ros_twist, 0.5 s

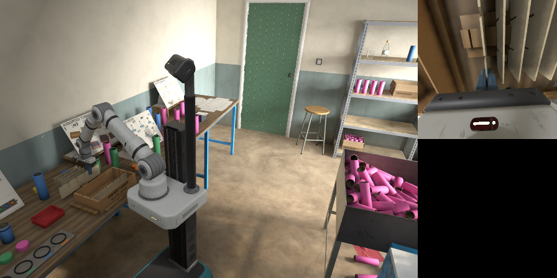R 78 -607 72, 0 -1 -100, 21 -98 1, 2. Base. Camera 837 917 1057, -73 -53 -43, -59 81 1

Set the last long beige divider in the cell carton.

twist: {linear: {x: -0.005, y: 0.020, z: 0.175}, angular: {x: 0.01, y: -0.01, z: 0.00}}
gripper: {position: 0.000}
cmd_vel: {linear: {x: 0.000, y: 0.000}, angular: {z: 0.000}}
